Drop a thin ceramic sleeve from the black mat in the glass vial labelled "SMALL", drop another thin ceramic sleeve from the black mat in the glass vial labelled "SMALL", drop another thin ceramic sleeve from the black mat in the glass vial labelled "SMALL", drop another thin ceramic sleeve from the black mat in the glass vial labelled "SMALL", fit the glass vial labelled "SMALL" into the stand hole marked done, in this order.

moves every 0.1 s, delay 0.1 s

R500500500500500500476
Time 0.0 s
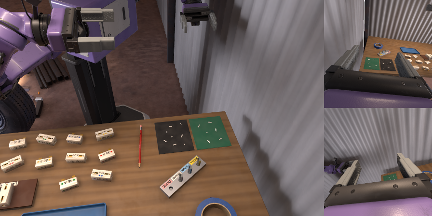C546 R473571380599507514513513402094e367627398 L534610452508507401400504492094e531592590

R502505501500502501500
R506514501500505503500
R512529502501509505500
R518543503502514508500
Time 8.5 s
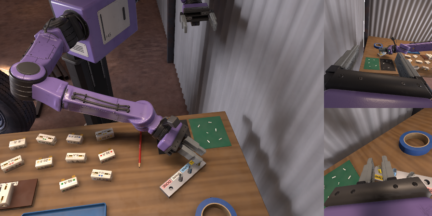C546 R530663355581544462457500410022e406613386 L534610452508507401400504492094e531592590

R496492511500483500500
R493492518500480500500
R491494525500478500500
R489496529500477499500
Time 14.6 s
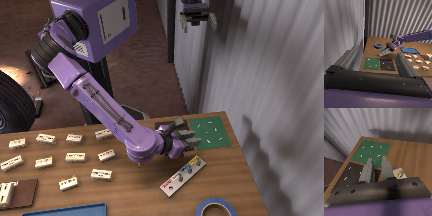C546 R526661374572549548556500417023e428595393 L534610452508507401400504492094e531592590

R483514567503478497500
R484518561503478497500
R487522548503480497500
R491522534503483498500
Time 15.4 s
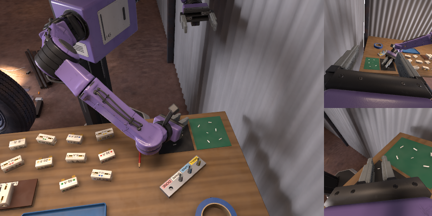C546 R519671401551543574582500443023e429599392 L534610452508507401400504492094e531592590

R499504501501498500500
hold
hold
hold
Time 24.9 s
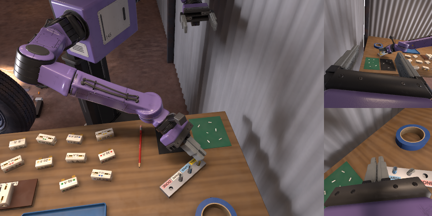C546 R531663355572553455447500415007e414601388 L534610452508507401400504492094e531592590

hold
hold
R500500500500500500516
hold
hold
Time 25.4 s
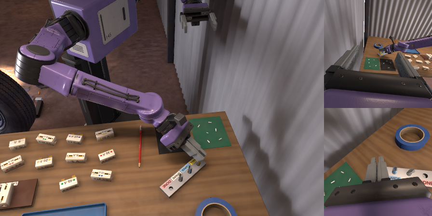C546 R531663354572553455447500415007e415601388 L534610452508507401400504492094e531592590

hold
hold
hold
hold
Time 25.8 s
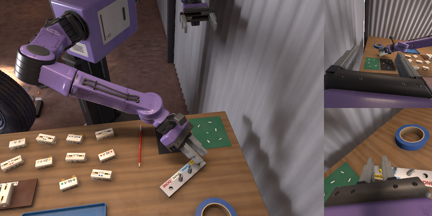C546 R531663354572553455447500415023e415601388 L534610452508507401400504492094e531592590

R501505499
R502511498
R503515498
R503515498
R502512499
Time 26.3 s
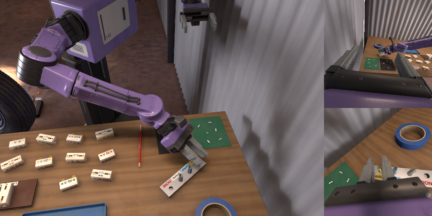C546 R531665354572553455446500416023e416602388 L534610452508507401400504492094e531592590

R501508499
hold
R500502500
hold
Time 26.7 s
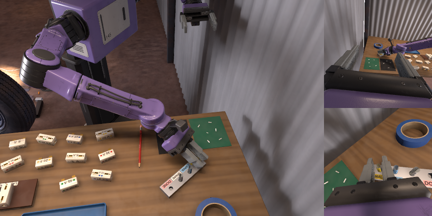C546 R532669353572553455447500415023e417604388 L534610452508507401400504492094e531592590

hold
hold
R500500500500500500487
hold
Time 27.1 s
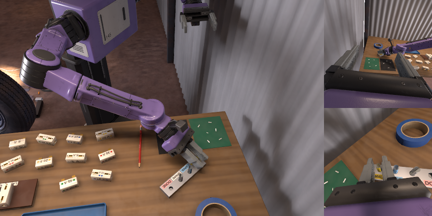C546 R532669353572553455447500415023e417604388 L534610452508507401400504492094e531592590

hold
hold
R500500500500500500497
R500500500500500500506
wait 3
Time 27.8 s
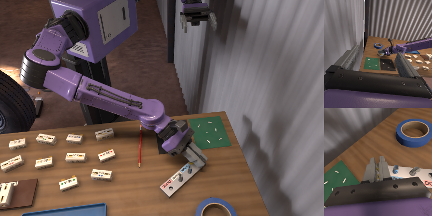C546 R532669353572553455447500415011e417604388 L534610452508507401400504492094e531592590

hold
R500493500
R500485500
R498472499
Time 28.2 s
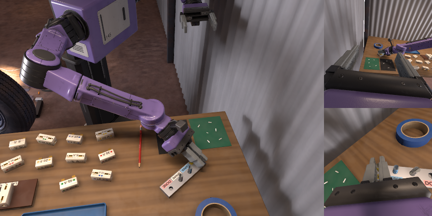C546 R532669353572553455447500415011e417604388 L534610452508507401400504492094e531592590

R494464495500500501500e491476505
R482467483501501502500
R469477471503500504500
R457489461504500505500
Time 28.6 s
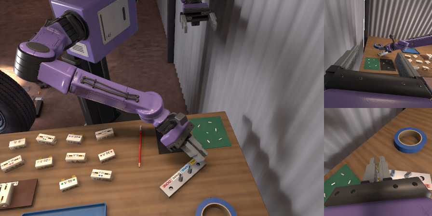C546 R530660352571553455447500415011e414598389 L534610452508507401400504492094e531592590

R453497457504500505500
R455506459503500505500
R462515465503501505500
R475522476
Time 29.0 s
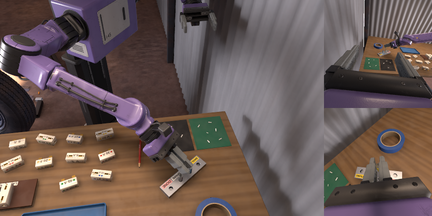C546 R516657339568559457447500415011e405594390 L534610452508507401400504493094e531592590

R487524487
R494520495
R498513499
hold
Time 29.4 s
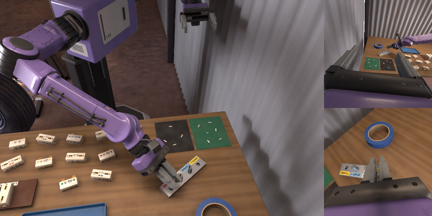C546 R510664333566562458446500416011e404596389 L534610452508507401400504492094e531592590

hold
R500501500
hold
hold
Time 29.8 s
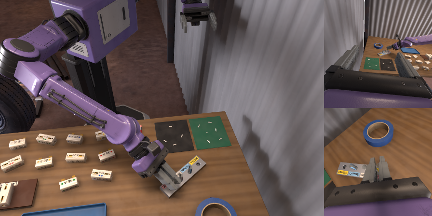C546 R510666333566562457446500416011e404597389 L534610452508507401400504492094e531592590

hold
R500501500
R500503500
R500504500
R500504500
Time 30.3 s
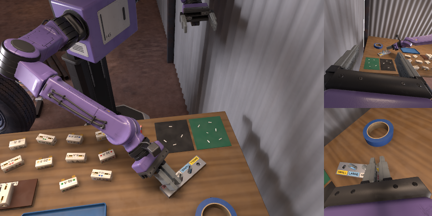C546 R510666333566562457446500416011e405597389 L534610452508507401400504492094e531592590

R500504500499500499500
R500504500498499497500
R500505502497499495500
R499505501496500493500
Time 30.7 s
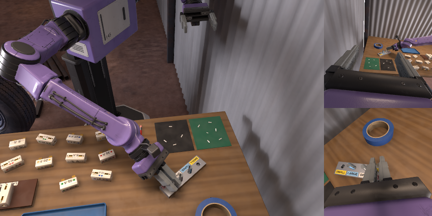C546 R510668333567560457446500416011e404599388 L534610452508507401400504492094e531592590

R498504501496500493500
R498503500
R499501500498500497500
hold
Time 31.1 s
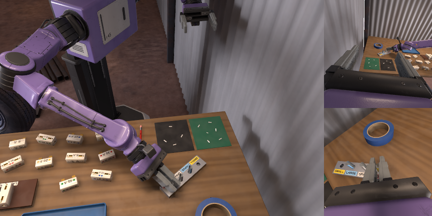C546 R510669333571554455446500416011e400606387 L534610452508507401400504492094e531592590

hold
hold
hold
R500500500500500500515
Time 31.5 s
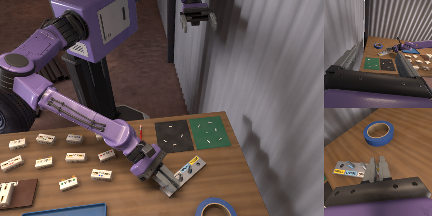C546 R510669333571553455446500416011e399607387 L534610452508507401400504492094e531592590

hold
hold
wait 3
R497493501
R494483504
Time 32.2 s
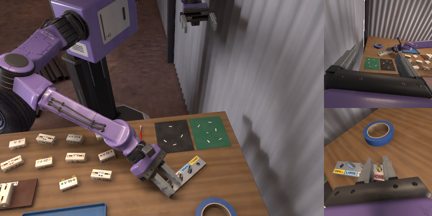C546 R510669333571553455446500416026e399607387 L534610452508507401400504492094e531592590

R487470508
R479460513e465495508
R472456517
R470457521e449535511
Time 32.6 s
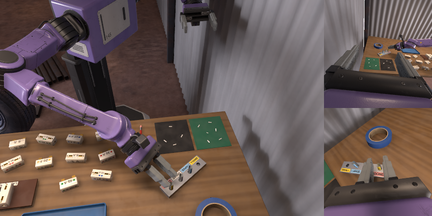C546 R505660335571553454446500416026e393605388 L534610452508507401400504493094e531592590

R474466521
R480476517
R488486510
hold
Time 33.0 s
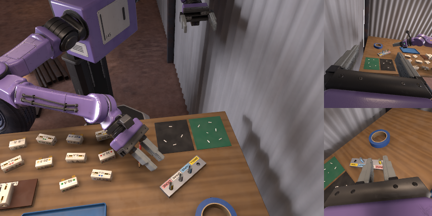C546 R497649341571553454446500416026e378617391 L534610452508507401400504493094e531592590

hold
hold
hold
hold
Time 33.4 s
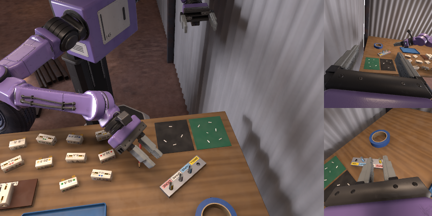C546 R496648342571553455446500416026e377621392 L534610452508507401400504492094e531592590

hold
hold
hold
hold
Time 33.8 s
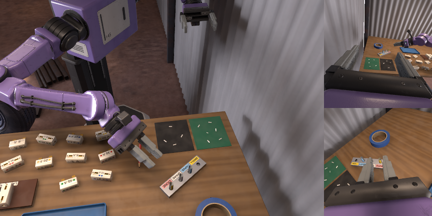C546 R496648342571553455446500416026e377621392 L534610452508507401400504492094e531592590

hold
hold
hold
hold
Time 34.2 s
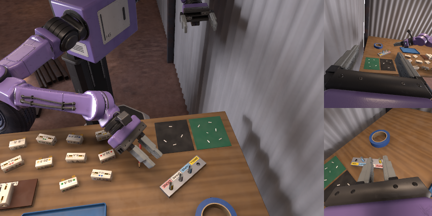C546 R496648342571553455446500416026e377621392 L534610452508507401400504492094e531592590

done
